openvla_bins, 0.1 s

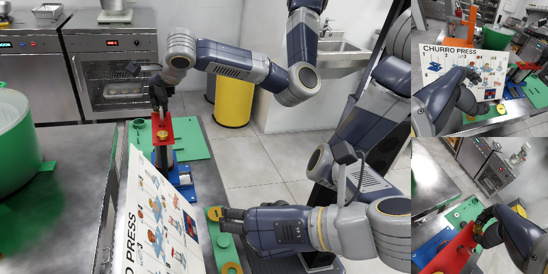R -130 -79 765, -4 81 59, -49 -53 69, 20, tips 14 29 124, 23 64 125, 7 63 125, -10 43 56, -22 42 51. L 76 136 486, -23 11 97, 96 -13 24, 59, tips 15 -9 124, 23 -84 125, 6 -84 125, -10 -41 66, -21 -39 60. Base. Camera 643, 4 -81 -59

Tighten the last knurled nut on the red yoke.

128 128 128 128 129 129 14 128 128 128 128 128 128 128 128 128 128 128 128 128 128 128 128 128 128 128 128 128 157 128 128 128 128 128 128 128 128 128 128 128 128 128 128 128 128 128 128
